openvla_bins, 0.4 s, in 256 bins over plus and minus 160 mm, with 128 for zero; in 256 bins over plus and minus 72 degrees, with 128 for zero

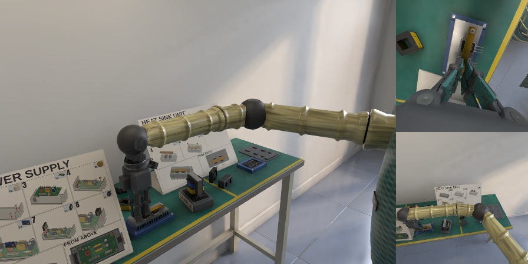R -176 240 828, 2 94 34, 64 25 -73, 8. Base. Camera 566, -2 -94 -33

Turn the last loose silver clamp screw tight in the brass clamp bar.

130 130 119 130 200 154 0 128 128 128
